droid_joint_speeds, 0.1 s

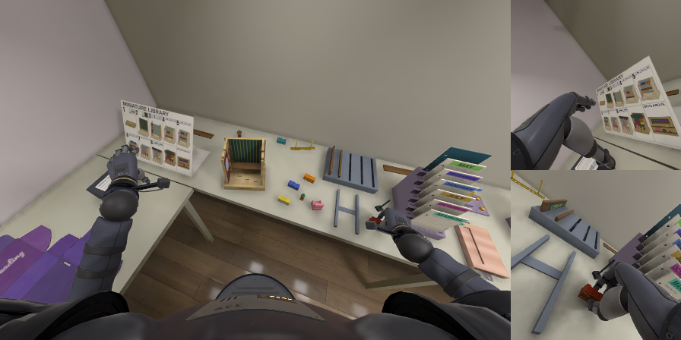R joints -41 58 4 114 -8 -45 82, 373 -480 22, 19 -11 -97, 85 -47 22, 6, tips 15 33 124, 15 63 125, 7 44 69, -10 40 61, -21 40 55. L joints -12 26 8 130 -16 -53 42, 500 397 215, 58 27 -77, -69 -32 -64, 96, tips 15 12 123, 21 -106 124, 4 -106 125, -13 -107 122, -28 -104 102. Torso joints 746. Base. Head 0 52. Camera 125 0 671, 62 0 -79, 0 -100 0

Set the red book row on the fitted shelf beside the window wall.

[-0.09, 0.08, 0.12, 0.15, 0.10, -0.11, -0.02, 1.00, 0.000, 0.000, 0.000, 0.000, 0.000, 0.000, 0.000, 0.000, -0.009, 0.000, 0.000, 0.000, -0.002, 0.007, -0.010, 0.00, 0.00, 0.00, 0.00, 0.00, 0.00, 0.00, 0.00, 0.000, 0.000, 0.000, 0.000, 0.000, 0.000, 0.000, 0.000, 0.000, 0.000, 0.000, 0.000, 0.000, 0.000, 0.000, 0.001, 0.000, 0.000, 0.00, 0.00, 0.00]
